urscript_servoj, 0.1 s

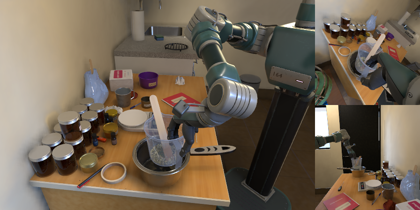R joints 106 3 -117 66 -85 106 -17, 606 -34 199, 17 -3 -99, -26 -97 -1, 33, tips 17 23 124, 24 70 125, 5 71 125, -10 43 56, -22 42 51. Torso joints 637. Camera 923 263 584, -54 -67 -51, -78 63 1
servoj([1.8417, 0.0553, -2.0376, 1.1463, -1.4768, 1.8502, -0.2911])
rq_move(167)
set_thumb([0.017, 0.023, 0.124])
set_index([0.024, 0.070, 0.125])
set_middle([0.005, 0.071, 0.125])
set_ring([-0.010, 0.043, 0.056])
set_little([-0.022, 0.042, 0.051])
set_torso([0.637])

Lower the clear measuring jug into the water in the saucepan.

servoj([1.7850, 0.0510, -2.0620, 1.1373, -1.5056, 1.8083, -0.2681])
rq_move(206)
set_thumb([0.017, 0.046, 0.118])
set_index([0.023, 0.060, 0.122])
set_middle([0.005, 0.060, 0.122])
set_ring([-0.011, 0.042, 0.056])
set_little([-0.021, 0.041, 0.051])
